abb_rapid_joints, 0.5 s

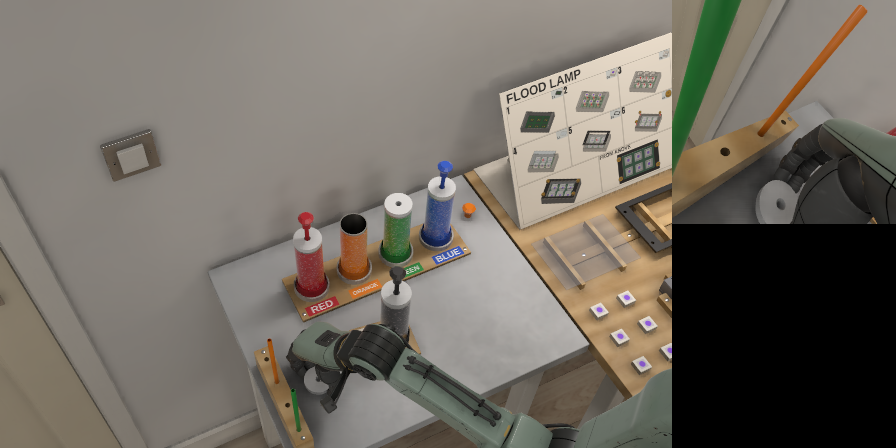R joints -50 9 102 -11 -76 17, 450 420 23, 0 0 -100, 84 55 0, 49, tips 19 20 149, 30 89 150, 9 88 150, -13 48 80. Torso joints 660. Camera -217 495 1339, 60 -11 -79, -21 -98 -2
MoveAbsJ [-50.5,9.5,102.5,-10.8,-76.2,16.6], vmax, fine, tool0;
g_MoveTo 49.4;
Set_thumb [19.3,19.6,148.8];
Set_index [30.2,88.7,150.1];
Set_middle [8.5,87.5,150.0];
Set_ring [-13.4,48.3,79.7];
Set_torso [659.8];

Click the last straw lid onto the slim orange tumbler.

MoveAbsJ [-47.0,12.8,108.4,-8.4,-84.8,11.9], vmax, fine, tool0;
g_MoveTo 29.8;
Set_thumb [22.7,58.1,138.4];
Set_index [28.8,67.9,144.9];
Set_middle [7.7,71.1,144.2];
Set_ring [-13.4,48.3,73.3];
